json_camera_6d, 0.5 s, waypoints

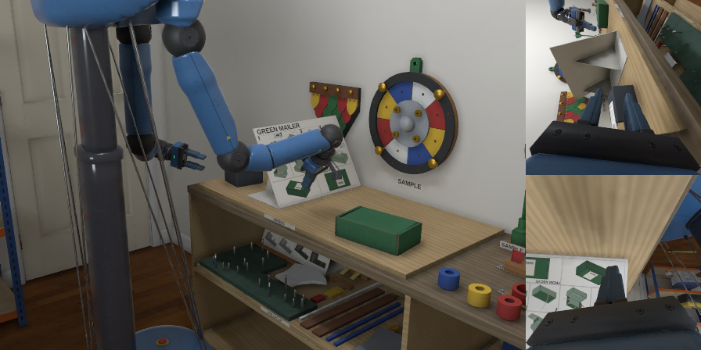R 147 30 1848, -28 67 69, -67 37 -64, 0. L -240 -49 2151, 93 30 -22, -16 86 49, 38. Base. Camera 685, 0 -96 -29
{"right": {"position": [0.147, 0.030, 1.848], "rotation": [0.688, 0.640, -0.343, -0.668, 0.374, -0.643], "gripper": 0.000}, "left": {"position": [-0.240, -0.049, 2.151], "rotation": [-0.335, 0.416, -0.846, -0.158, 0.860, 0.485], "gripper": 0.038}, "base": [0.000, 0.000, 0.000]}

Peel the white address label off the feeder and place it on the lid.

{"right": {"position": [0.148, 0.031, 1.847], "rotation": [0.687, 0.641, -0.342, -0.669, 0.374, -0.642], "gripper": 0.000}, "left": {"position": [-0.180, -0.090, 2.309], "rotation": [-0.413, 0.393, -0.822, -0.123, 0.870, 0.478], "gripper": 0.038}, "base": [0.000, 0.000, 0.000]}
